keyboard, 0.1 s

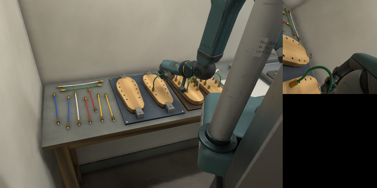R 131 511 789, -9 87 48, -73 -39 57, 0, tips 15 39 124, 21 53 124, 4 50 122. Base. Camera 612, 4 61 79, 100 -6 0

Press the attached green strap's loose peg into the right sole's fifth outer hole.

> d3 f3 s5 k2 e2 j1
